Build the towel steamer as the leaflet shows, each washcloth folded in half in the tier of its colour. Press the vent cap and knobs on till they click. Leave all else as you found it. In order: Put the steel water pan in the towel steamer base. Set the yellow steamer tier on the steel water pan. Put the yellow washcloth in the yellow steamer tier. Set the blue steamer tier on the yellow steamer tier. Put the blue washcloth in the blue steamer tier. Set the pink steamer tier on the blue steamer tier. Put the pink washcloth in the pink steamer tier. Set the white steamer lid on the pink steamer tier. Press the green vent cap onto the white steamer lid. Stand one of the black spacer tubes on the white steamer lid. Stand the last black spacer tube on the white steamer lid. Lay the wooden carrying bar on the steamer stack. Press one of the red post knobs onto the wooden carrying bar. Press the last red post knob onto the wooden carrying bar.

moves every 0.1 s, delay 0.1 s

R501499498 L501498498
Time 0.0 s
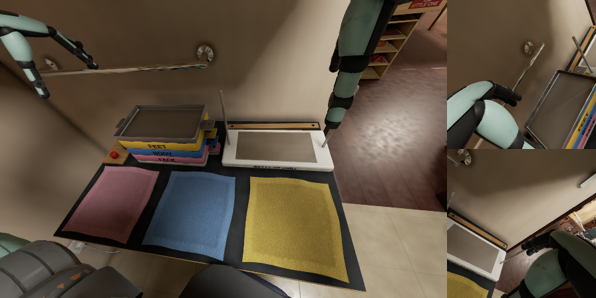C552 R528527290500600500543500590081t513490603i518589604m503590605e585485234 L425530324500600500457500410081t513510603i518411604m503410605e372536270 E526537

E500491
E500469
R500498499 L500498499 E500447
E500439
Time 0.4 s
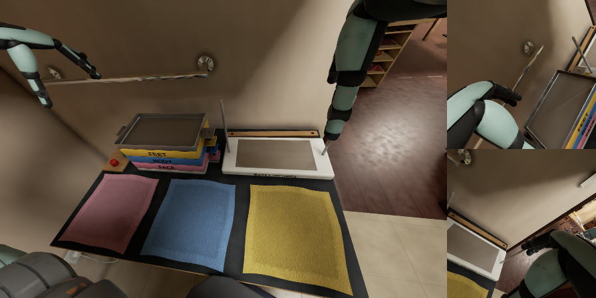C548 R528529289500600500543500590081t513490603i518589604m503590605e585486233 L425531323500600500457500410081t513510603i518411604m503410605e372537269 E526533

E500453
hold
hold
hold
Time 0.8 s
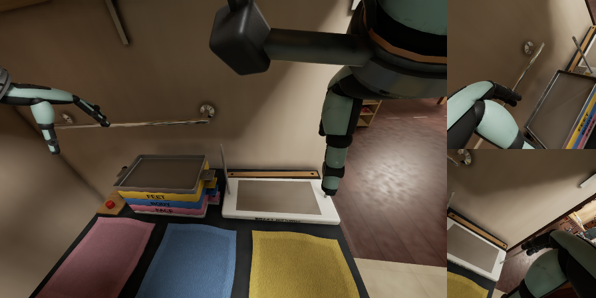C537 R527533287500600500543500590081t513490603i518589604m503590605e584490231 L424535320500600500457500410081t513510603i518411604m503410605e371541266 E526523

hold
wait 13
Re505512513
Re509525526
Re508531531
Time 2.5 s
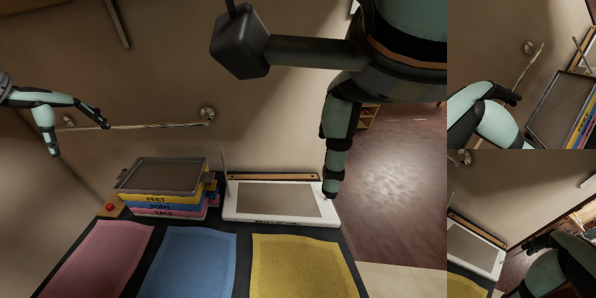C537 R527533286500600500543500590081t513490603i518589604m503590605e585492233 L424535320500600500457500410081t513510603i518411604m503410605e371541267 E526522

Re504532530
Re501531528
Re499528524
Re497525521
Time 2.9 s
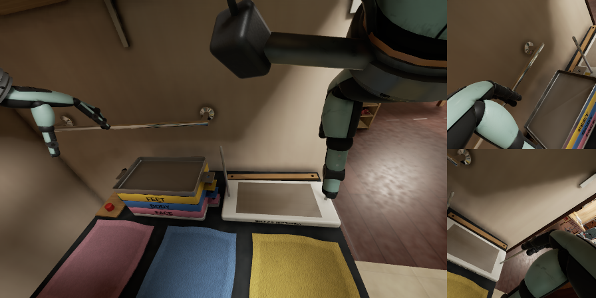C537 R527533286500600500543500590081t513490603i518589604m503590605e587505246 L424535320500600500457500410081t513510603i518411604m503410605e371541266 E526522

R501500498e497522517
R511501495e507515505
R526503490e523510490
R535503487
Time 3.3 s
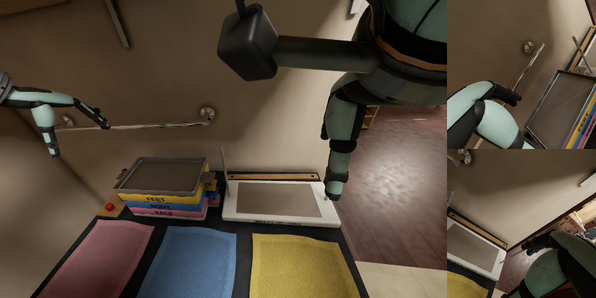C537 R529533286500600499543501590081t513490603i518589604m503590605e588514251 L424535320500600500457500410081t513510603i518411604m503410605e371541266 E526522

R537503486
R536503486e530506474
R535504486e531504468
R535504486e530505465
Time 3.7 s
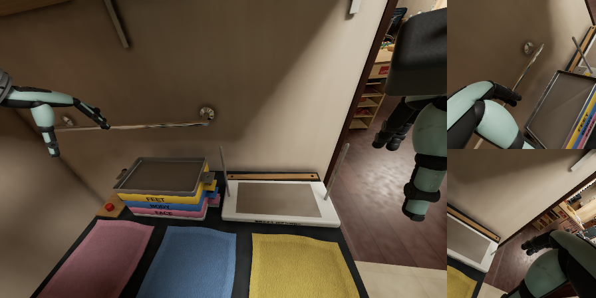C537 R544535280500600500543500590081t513490603i518589604m503590605e601517242 L424535320500600500457500410081t513510603i518411604m503410605e371541266 E526522

R536503487e526506464
R536503487e524505461
R536504487e522506459
R535503486e519506457
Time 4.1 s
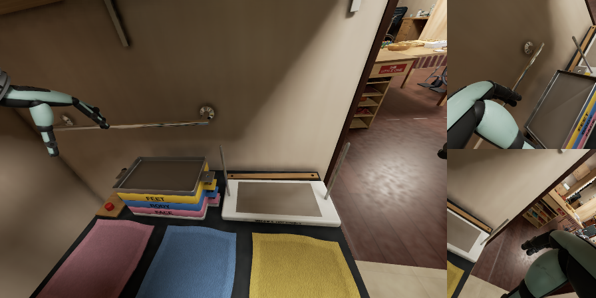C537 R559537275500600500543500590081t513490603i518589604m503590605e614519225 L424535320500600500457500410081t513510603i518411604m503410605e371541266 E526522

R535504486e516510459
R536503487e514512459
R535503487
R524502490
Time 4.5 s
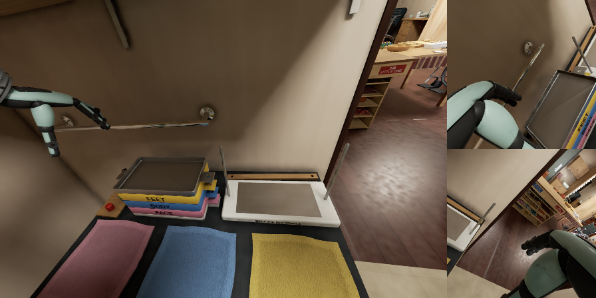C537 R575540270500600500543500590081t513490603i518589604m503590605e621523206 L424535320500600500457500410081t513510603i518411604m503410605e371541266 E526522

R510500495
hold
hold
R500499499501500500500
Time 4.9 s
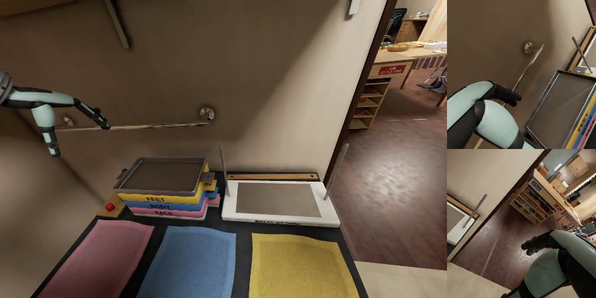C537 R581541268500600500543500590081t513490603i518589604m503590605e622525199 L424535320500600500457500410081t513510603i518411604m503410605e371541267 E526522

hold
R500499498 E503496
E516477
E537447
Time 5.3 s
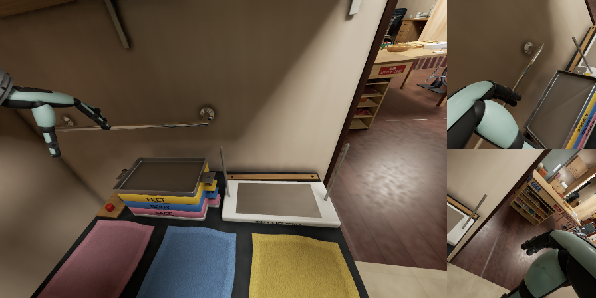C537 R581541267500600500543500590081t513490603i518589604m503590605e622525198 L424535321500600500457500410081t513510603i518411604m503410605e371541267 E526522

E556419
E564408
E557418
E537446
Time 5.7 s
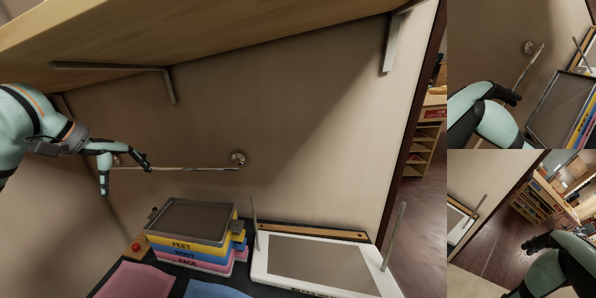C519 R586548250500600500559500580081t513490603i518589604m503590605e613532174 L442542332500600500440500420081t513510603i518411604m503410605e380548289 E538506

hold
hold
hold
hold
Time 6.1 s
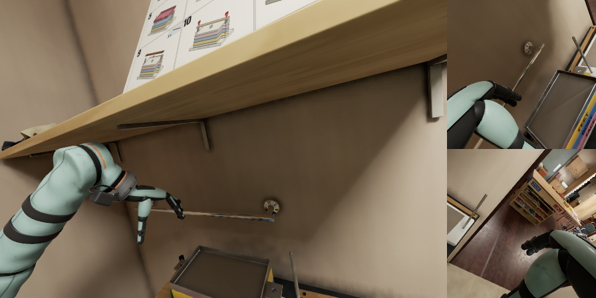C507 R588552239500600500569500572081t513490603i518589604m503590605e605537161 L455547338500600500431500428081t513510603i518411604m503410605e387553304 E545495

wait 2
E500498
E498482
E495454
E491428
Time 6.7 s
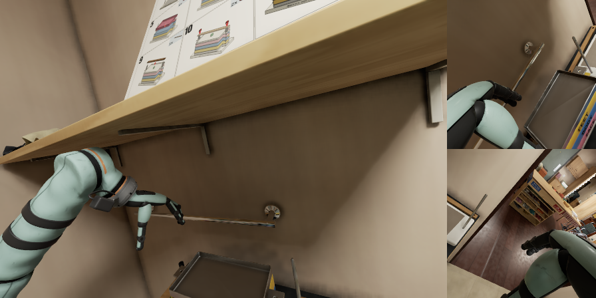C505 R588553239500600500569500573081t513490603i518589604m503590605e605538161 L455548338500600500431500428081t513510603i518411604m503410605e387554303 E545493

E489416
E491427
hold
hold
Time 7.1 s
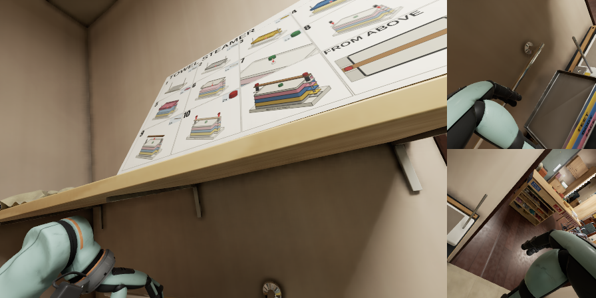C487 R586560245500600500566500576081t513490603i518589604m503590605e607545168 L449555338500600500434500425081t513510603i518411604m503410605e383560301 E542474

hold
hold
hold
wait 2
B499501502
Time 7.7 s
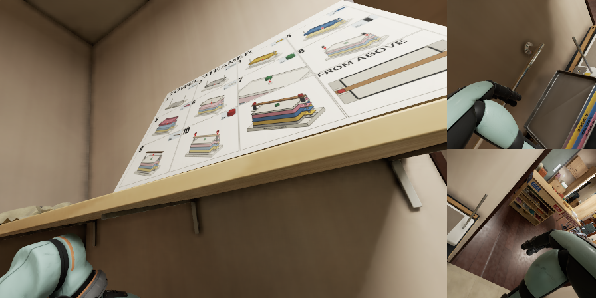C484 R585561246500600500565500576081t513490603i518589604m503590605e607546169 L448556339500600500435500424081t513510603i518411604m503410605e382561301 E542471

B492504513
B482508530
B472513546
B466516556
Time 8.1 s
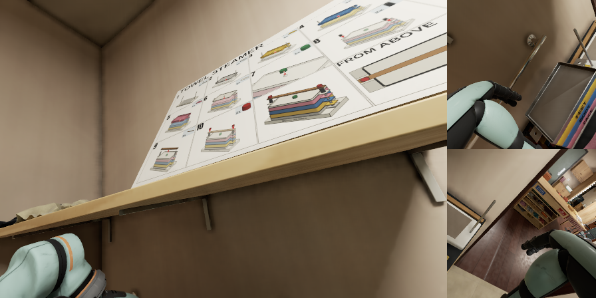C484 R585561246499600500565500576081t513490603i518589604m503590605e605545166 L447555338499600500435499424081t513510603i518411604m503410605e383561302 E542471

B463517561
B464517559
B470514550
B478510536
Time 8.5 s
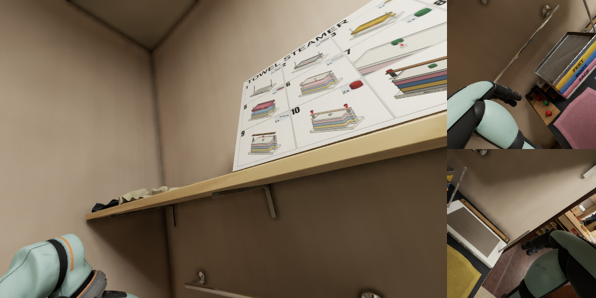C484 R586561246500600500565499576081t513490603i518589604m503590605e609546167 L448556339501600500435500424081t513510603i518411604m503410605e387562303 E542471

B489505519
hold
hold
hold
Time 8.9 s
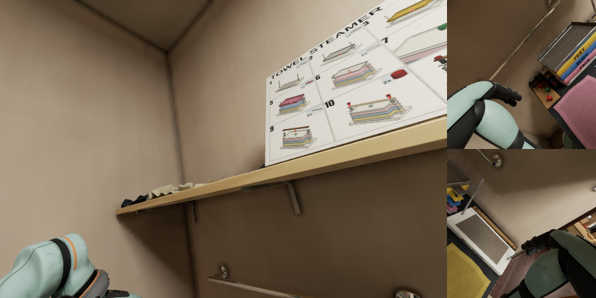C484 R586561246500600500565500576081t513490603i518589604m503590605e607546169 L449556339500600500435500424081t513510603i518411604m503410605e383561301 E542471

hold
hold
hold
hold
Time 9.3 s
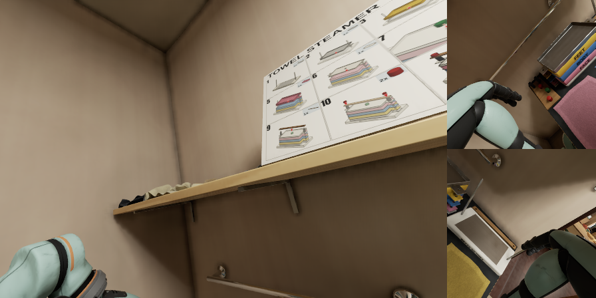C484 R585561246500600501565499576081t513490603i518589604m503590605e607546169 L448556339500600500435500424081t513510603i518411604m503410605e382561301 E542471

hold
E497503
E486520
E468549
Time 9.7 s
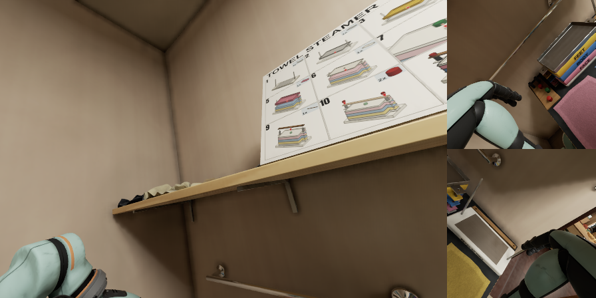C485 R585561247500600500565500576081t513490603i518589604m503590605e607545170 L447556338500600500435500424081t513510603i518411604m503410605e382561300 E542472

E446583
E428613
E415632
E410640
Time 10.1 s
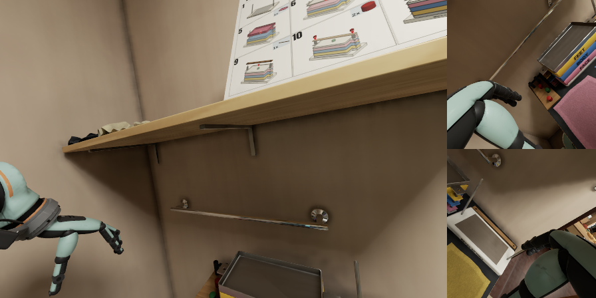C507 R581552263500600500546500589081t513490603i518589604m503590605e620537193 L426547321500600500454500411081t513510603i518411604m503410605e371552269 E528493

E414634
E426615
E445585
E468550
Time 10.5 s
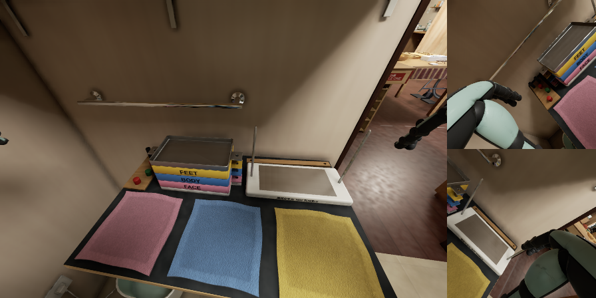C541 R565539291500600500513500599081t513490603i518589604m503590605e625523238 L399534293500600500487500401081t513510603i518411604m503410605e365539225 E508525

hold
hold
hold
hold
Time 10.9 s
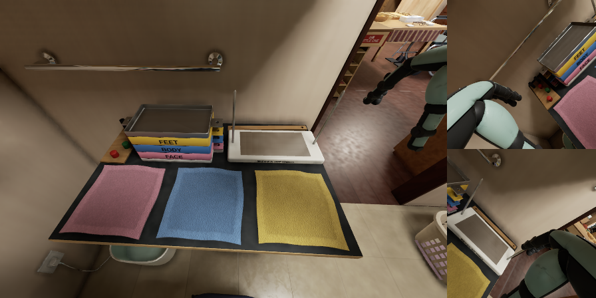C549 R560536297500600500506500600081t513490603i518589604m503590605e623521249 L394531287500600500494500400081t513510603i518411604m503410605e365537217 E503532

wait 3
R499499498500500501500
R497502497498500503500
R493505495496500505500e501501500
R489507493494500509500e501500498
R485509491491500512500e501500498
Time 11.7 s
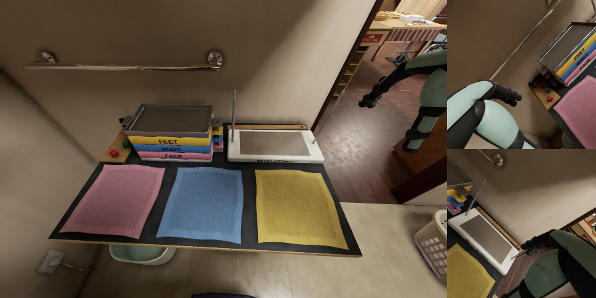C549 R558538296496600497506503600081t513490603i518589604m503590605e623521249 L394531287500600500494500400081t513510603i518411604m503410605e365537217 E503532

R481510488488501515500e501500498
R477510485485503519500e502502498
R473509482481505523500e502503498
R470506480477508526500e503503497
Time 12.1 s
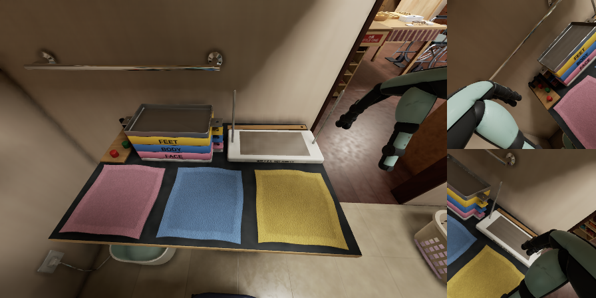C549 R549543291473594481505522598081t513490603i518589604m503590605e624521248 L394531287500600500494500400081t513510603i518411604m503410605e365537217 E503532

R468500478473511529500e503503496
R466493478469515532500e503503495
R466485481464519534500e503503495
R469477487458523535500e503504495
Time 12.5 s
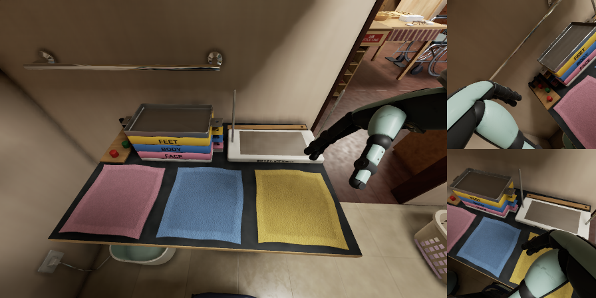C549 R533542281433561457503559581081t513490603i518589604m503590605e625522246 L394531287500600500494500400081t513510603i518411604m503410605e365537217 E503532

R473470497452527535500e503503495
R480467510447530534500e503503495
R489467523443532534500e503503494
R499472535439534533500e504505494
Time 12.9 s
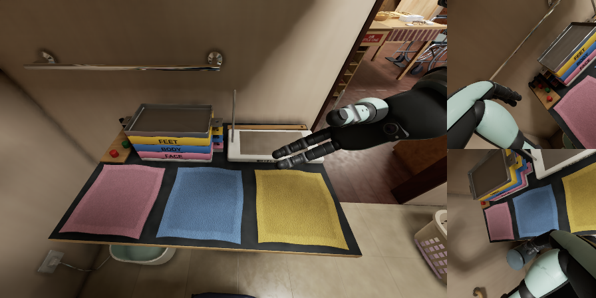C549 R520528281404490474483595526081t513490603i518589604m503590605e626523244 L394531287500600500494500400081t513510603i518411604m503410605e365537217 E503532

R509482545436535531500e504504494
R519496551434535530500e503503494
R527511553435535529500e503503494
R533526550435535528500e502502495
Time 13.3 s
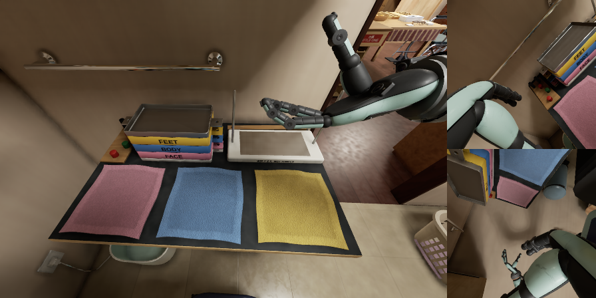C549 R523520302425458552436567463081t513490603i518589604m503590605e627525241 L394531287500600500494500400081t513510603i518411604m503410605e365537217 E503532

R537538542437534527500
R539547531439534525500
R539554518443533523500
R535555506448531521500
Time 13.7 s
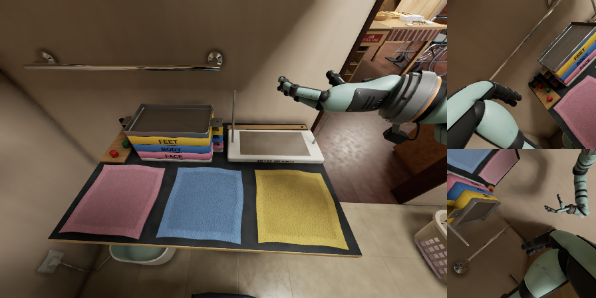C549 R540538323475514596403496475081t513490603i518589604m503590605e628525238 L394531287500600500494500400081t513510603i518411604m503410605e365537217 E503532

R531553497452529518500
R526548490457527515500
R521542485463524512500
R517535482468520510500
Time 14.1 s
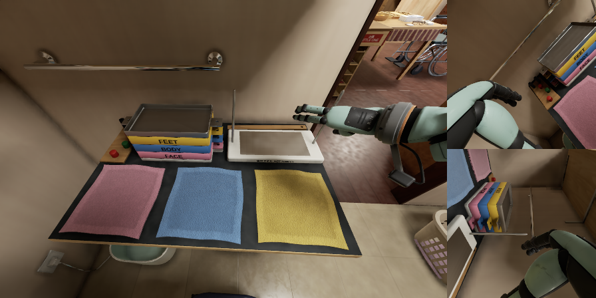C549 R555563322499574567410470532081t513490603i518589604m503590605e629526236 L394531287500600500494500400081t513510603i518411604m503410605e365537217 E503532

R513527482474517508500
R510519485480513505500
R506513488486509503500
R503506493493505502500
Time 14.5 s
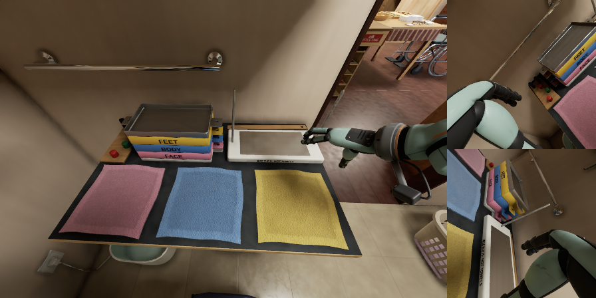C549 R561577314502595532426479565081t513490603i518589604m503590605e630526235 L394531287500600500494500400081t513510603i518411604m503410605e365537217 E503532

R501501497
R500499499499500500500
hold
hold
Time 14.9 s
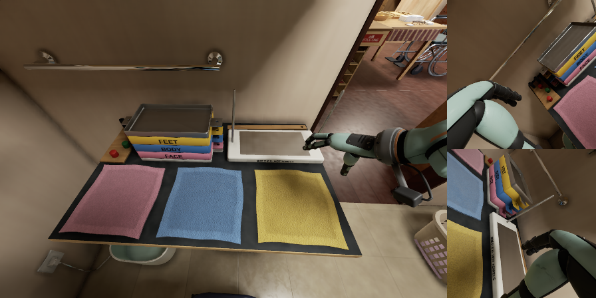C549 R562579312501597525430483569081t513490603i518589604m503590605e630526235 L394531287500600500494500400081t513510603i518411604m503410605e365537217 E503532

hold
hold
R501498498
R501497498
hold
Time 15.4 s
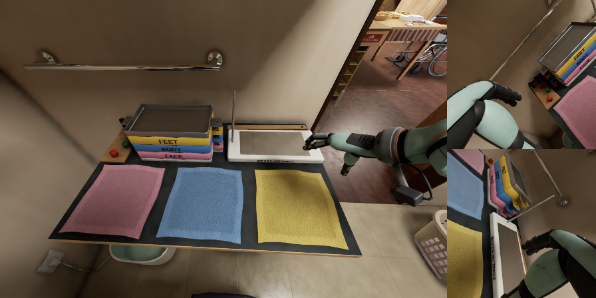C549 R562579312502597525430483569081t513490603i518589604m503590605e630526235 L394531287500600500494500400081t513510603i518411604m503410605e365537217 E503532

hold
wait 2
L500500500500502500500
L499503502499504500500
L498506504499506499500e499507506
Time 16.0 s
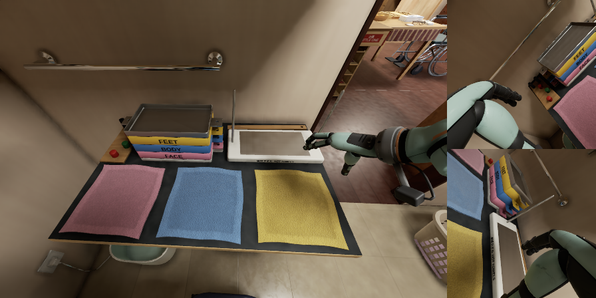C549 R562579312502597526430483569081t513490603i518589604m503590605e630526235 L394531287500600500493500400081t513510603i518411604m503410605e365537217 E503532

L497509507499509498500e498513509
L497512510499513498500e498514510
L498515513499515499500e499512514
L500518516500518499500e499516517
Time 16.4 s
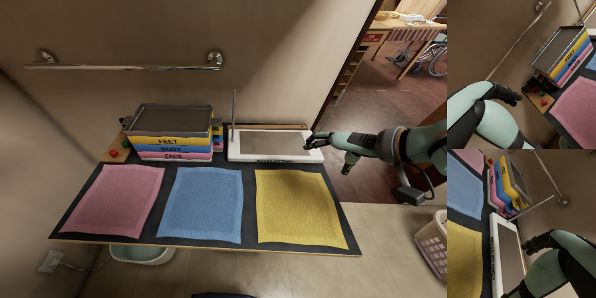C549 R562579312502597526430483569081t513490603i518589604m503590605e630526234 L393536290502600498479498402081t513510603i518411604m503410605e365541220 E503532

L503519519500520498500e500515521
Re500502502 L505521522501522498500e501516523
Re500502502 L509522526503524499500e502516526
L513521528504526499500e504512528
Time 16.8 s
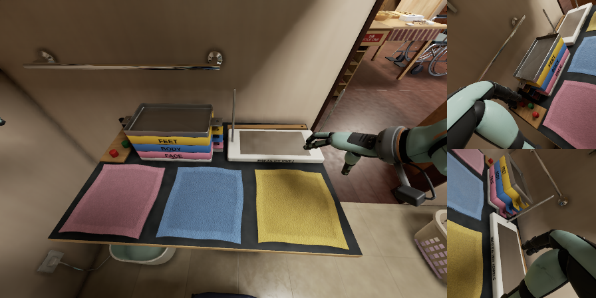C549 R562579311502597525430483569081t513490603i518589604m503590605e630526234 L394545299504600496451499413081t513510603i518411604m503410605e365548228 E503532

L517520530505527499500e506512533
L521519531506527500500e508509535
L524517531507526501500e509505534
L526514530508525502500e510502533
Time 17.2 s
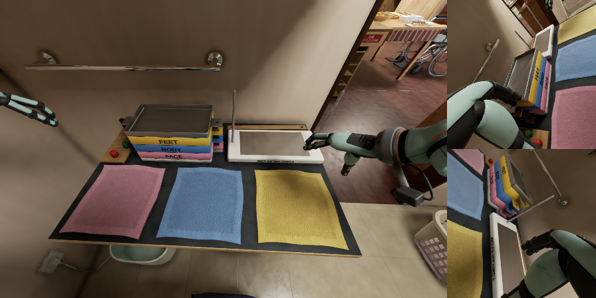C549 R562579312502597526430483569081t513490603i518589604m503590605e630527235 L401555313504600501420504440081t513510603i518411604m503410605e367553242 E503532

L526512528509524502500e511500532
L526509526509523503500e512497530
L524507523509521503500e512494527
L521505520509518503500e511493523
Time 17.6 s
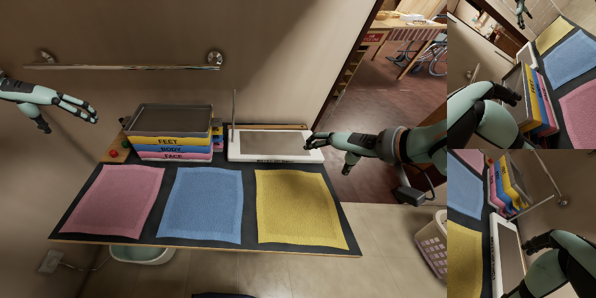C549 R562579311502597526430483569081t513490603i518589604m503590605e630526234 L412561326503599512404506473081t513510603i518411604m503410605e372551255 E503532

L518503517508515503500e511492522
L515501514507513504500e510492518
L512500510505510503500e508492514
L508499506504507502500e506495510
